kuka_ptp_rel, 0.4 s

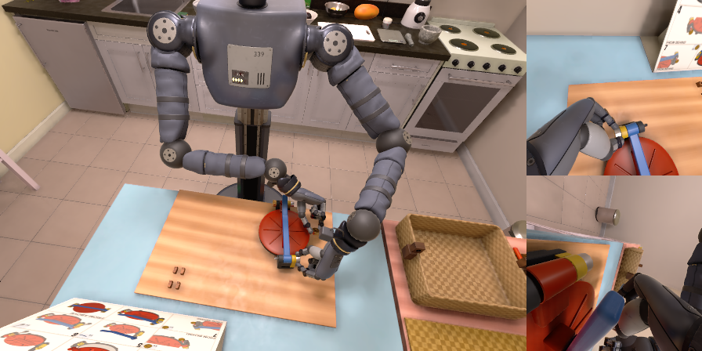R joints 38 1 -84 91 0 -40 -32, 433 235 71, 83 24 -51, -34 94 -11, 8, tips 15 30 124, 15 61 125, 7 44 63, -10 42 56, -22 42 51. L joints 40 43 -49 86 73 -66 49, 536 182 72, -39 -58 -72, -86 -5 51, 5, tips 16 -33 124, 16 -60 125, 7 -45 63, -10 -43 56, -22 -42 51. Torso joints 815. Camera 811 55 770, -64 1 -77, -5 100 5

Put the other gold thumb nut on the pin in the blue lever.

R: PTP_REL {A1 -0.10, A2 0.05, A3 -0.01, A4 0.23, A5 -0.18, A6 -0.16, A7 0.03}
R: GRIP(0.0)
R: SET_thumb({thumb_x 1.1, thumb_y -0.1, thumb_z 0.2})
R: SET_middle({middle_x 0.0, middle_y 1.0, middle_z -0.9})
L: PTP_REL {A1 6.46, A2 -5.92, A3 -2.37, A4 -11.73, A5 4.65, A6 -12.10, A7 -2.89}
L: GRIP(0.0)
